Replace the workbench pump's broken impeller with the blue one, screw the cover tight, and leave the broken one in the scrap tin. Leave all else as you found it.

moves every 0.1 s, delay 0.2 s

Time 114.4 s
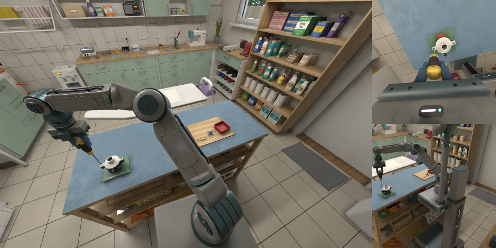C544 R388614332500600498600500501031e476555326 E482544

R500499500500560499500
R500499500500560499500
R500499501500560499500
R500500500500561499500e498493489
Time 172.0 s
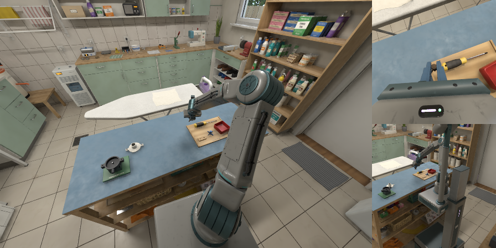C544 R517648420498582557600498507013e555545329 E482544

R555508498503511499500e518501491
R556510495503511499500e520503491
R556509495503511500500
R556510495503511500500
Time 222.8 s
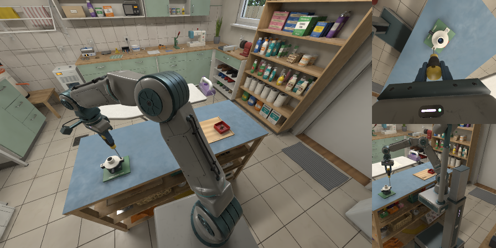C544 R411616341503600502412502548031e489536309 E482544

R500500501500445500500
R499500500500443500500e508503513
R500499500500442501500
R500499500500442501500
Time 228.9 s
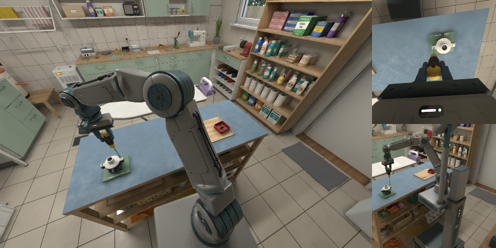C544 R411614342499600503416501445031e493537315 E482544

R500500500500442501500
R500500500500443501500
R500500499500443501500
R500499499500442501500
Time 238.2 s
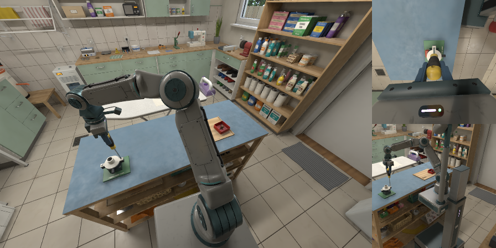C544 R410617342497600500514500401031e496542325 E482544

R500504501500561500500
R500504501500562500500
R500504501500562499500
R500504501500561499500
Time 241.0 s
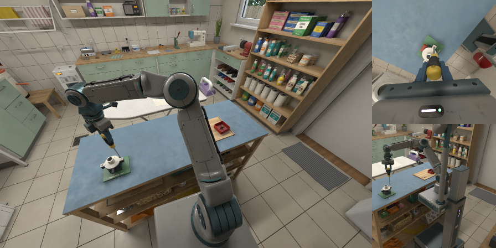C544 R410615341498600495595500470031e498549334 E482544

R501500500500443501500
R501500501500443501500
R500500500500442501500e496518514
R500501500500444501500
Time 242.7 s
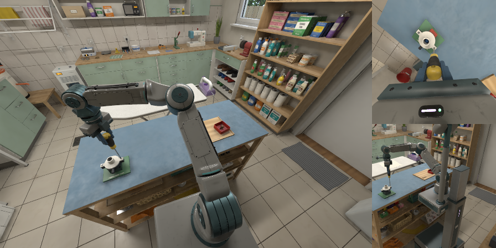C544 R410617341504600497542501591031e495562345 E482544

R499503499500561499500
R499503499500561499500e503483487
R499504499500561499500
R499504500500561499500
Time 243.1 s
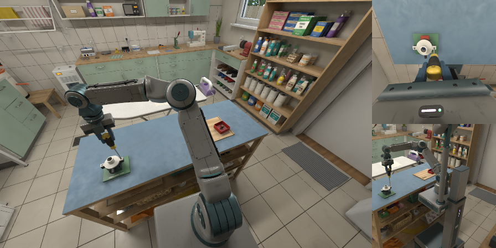C544 R410616342501600495597501525031e497555340 E482544

R498504500500562499500
R498504500500562499500e499484483
R499504500500561499500
R499504501500561500500
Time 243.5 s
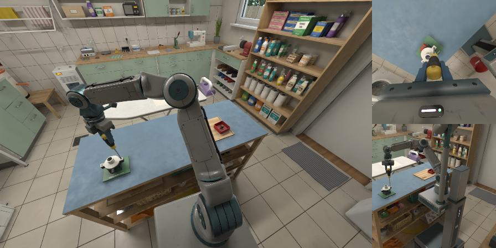C544 R410617341498600497580500440031e497547332 E482544

R499504501500561499500
R499504501500561499500
R499504501500562499500
R500504501500562499500e493492483
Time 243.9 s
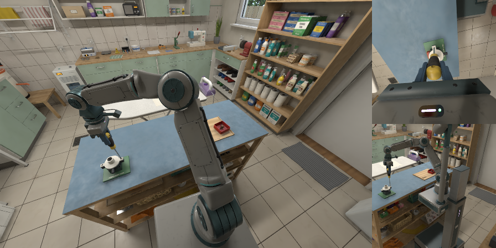C544 R410617342497600500503500400031e496541323 E482544

R500504500500561499500e493494485
R500504500500561499500e492495485
R500504500501561499500e491496486
R500504500500561499500
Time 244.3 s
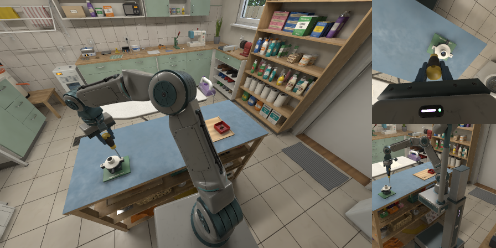C544 R410617342499600503424501435031e492538316 E482544

R501504501500562500500
R501504500500562499500
R500503500500557499500
R500498500500536499500
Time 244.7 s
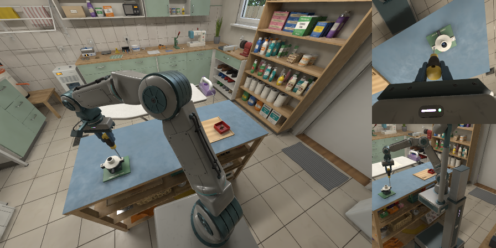C544 R411617342502600503402501519031e489537310 E482544

R500493500500510500500
R500492500500480501500
R500495500501455501500
R500499501501444501500e509501511
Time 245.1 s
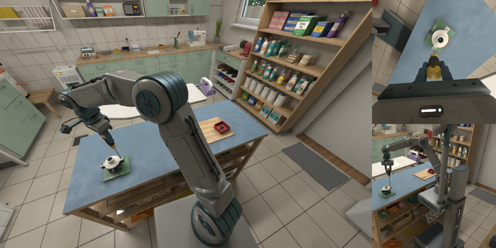C544 R411615342503600502407502537031e488536309 E482544

R500500501500443500500
R500500501500443500500
R499500499500442501500
R499500499500442501500
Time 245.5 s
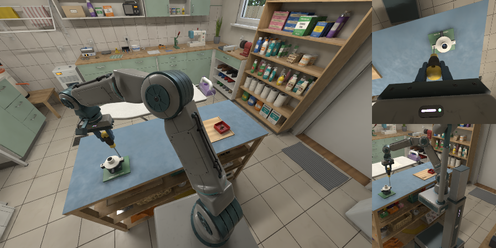C544 R411615342500600504411501455031e492537313 E482544

R500500500500442501500
R500500500500442500500e508508519
R500500500500442500500
R500500500500442501500
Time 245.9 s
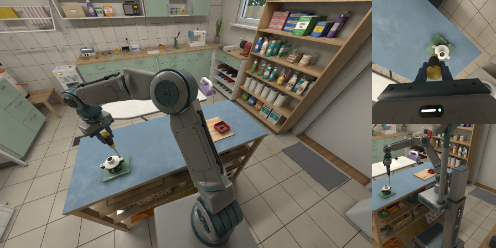C544 R410615342497600501476501403031e495539319 E482544

R500500499500442501500
R500500499500443501500
R500500500500443501500e503516522
R501500500500442501500
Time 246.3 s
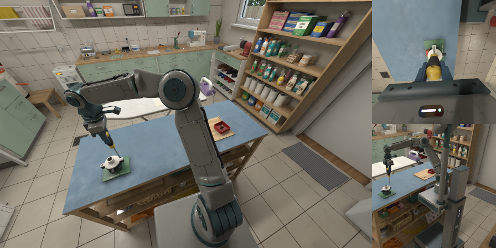C544 R410615341497600498558500418031e497544327 E482544

R501500500500442501500
R501500499500442501500
R501500499500442501500
R501500500500442501500e497519517
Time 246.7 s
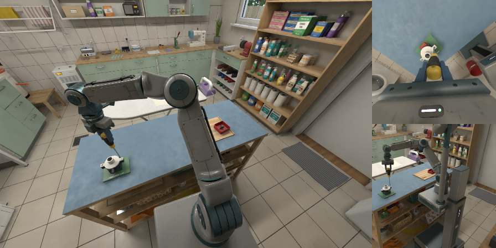C544 R410615341499600495600501491031e498551336 E482544

R501500501500442501500
R500501501500442501500
R500501500500445501500e496517512
R501501499500455501500
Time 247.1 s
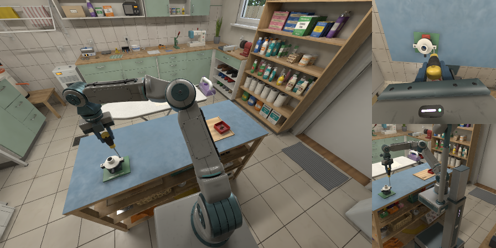C544 R410615341503600496572501570031e496558342 E482544

R501502500500468500500
R500503500500483500500
R500505500
R500505500
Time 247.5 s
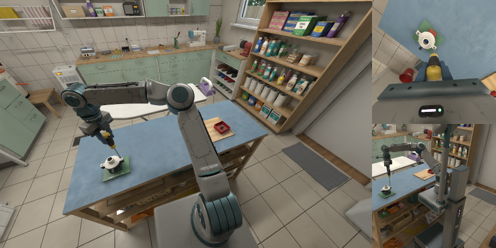C544 R410616341504600497530501595031e495563345 E482544

R500503500
R500504500
hold
hold
R500503500500523500500
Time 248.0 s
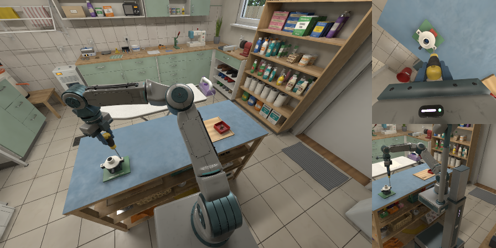C544 R410617341504600497529501596031e495563345 E482544

R500503499500547499500e504490494
R500503499500557499500
R499503500499557499500
R499504500499557499500
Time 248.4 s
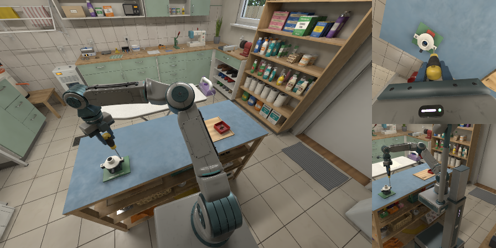C544 R410617341503600496567501574031e496559343 E482544

R499504499500557499500e503484487
R499504499500557499500
R498504500500557499500
R498504500500558499500
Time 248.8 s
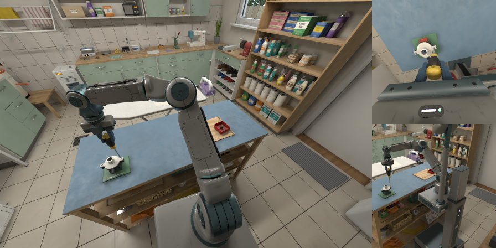C544 R410617341499600495600501501031e498552337 E482544

R499504500500558499500
R499504500500557500500e499486483
R499504501500557500500
R499504501500557499500
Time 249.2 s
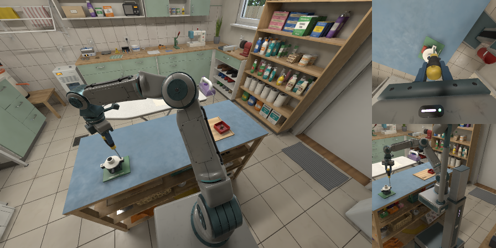C544 R410617341497600497567500426031e497544329 E482544

R499504501500557499500
R499504501500558499500
R500504501500558500500
R500504501500557499500e493494486
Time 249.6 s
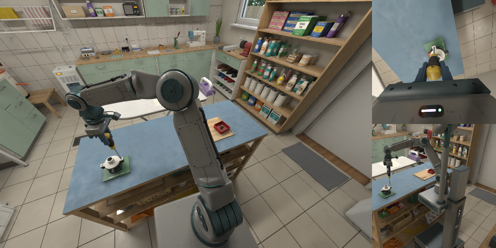C544 R410617342497600501490500400031e495540320 E482544

R500505501500557499500e493496488
R500505501500558499500e492497488
R501505500500558499500e492498487
R501505500500559499500e491498488
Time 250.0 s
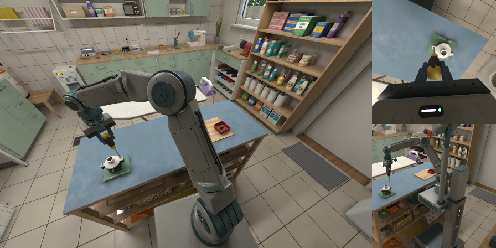C544 R410617342499600503420501440031e492538314 E482544

R501505500500557499500e491499490
R500505500500544499500
R500505500500530499500
R500500501500496500500
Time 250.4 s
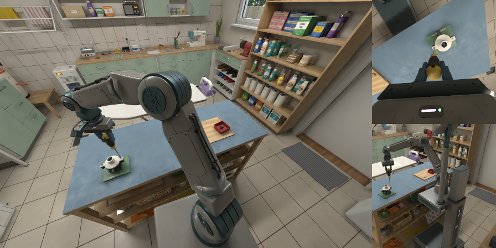C544 R411617342502600503401501515031e488537310 E482544

R500500501
hold
R500500500
hold
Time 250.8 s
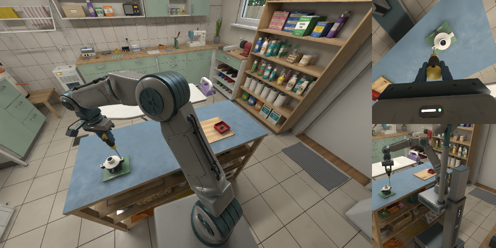C544 R411617342502600503401502516031e489537310 E482544

hold
R500500500500505500500
R500500500500510500500
R500499500500508500500
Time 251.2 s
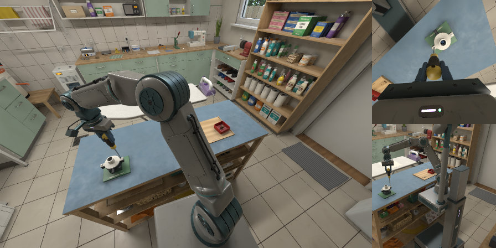C544 R411617342502600503402502517031e489537310 E482544

R501498500
R501495500
R500494500
R500496500
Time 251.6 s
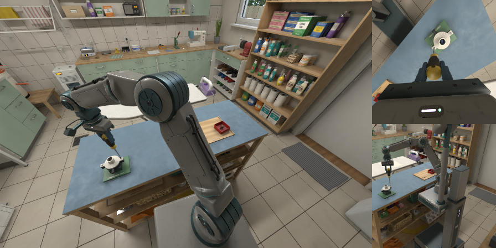C544 R411616342503600503403502526031e489536309 E482544

R500498500
hold
hold
R500504500500504500500
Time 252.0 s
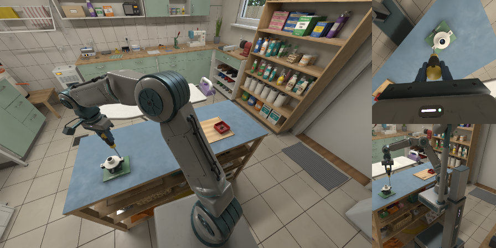C544 R411615342503600503403502526031e489536309 E482544

R500507500500507500500
R500505500500505500500
R500499500
R501496500
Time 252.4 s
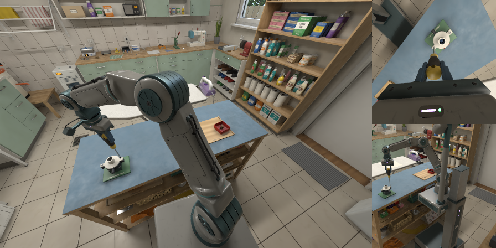C544 R411617342503600503405502532031e488537309 E482544

R501494500
hold
R500498500
hold
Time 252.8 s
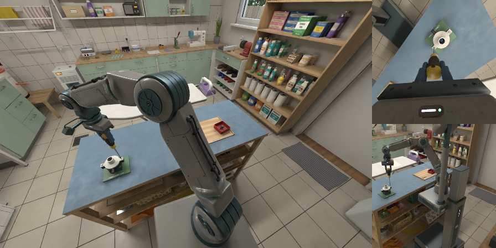C544 R411615342503600503405502532031e489536309 E482544

hold
R500504500500502500500
R500507500500504500500
R500504500500503500500
R501499500
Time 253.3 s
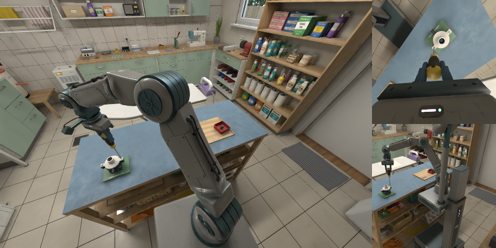C544 R411616342503600503406502534031e488536309 E482544

R501496500
R500494500
hold
R500498500
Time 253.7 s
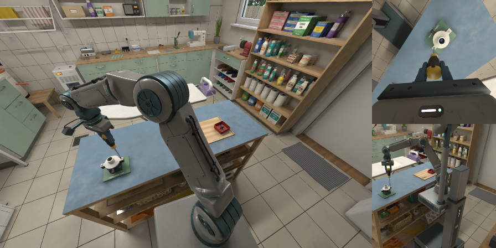C544 R411616342503600503407502536031e488536308 E482544

hold
hold
R500496500
R500491500
R499486500500494500500
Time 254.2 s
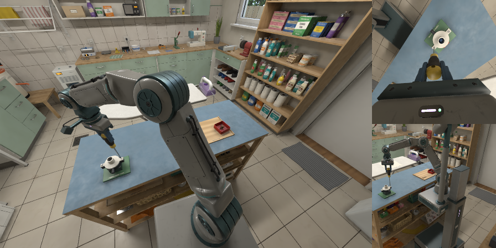C544 R411615342503600503407502536031e488536308 E482544

R497484500500486500500
R494485499499474499500
R492489498499463499500
R489493498498455499500
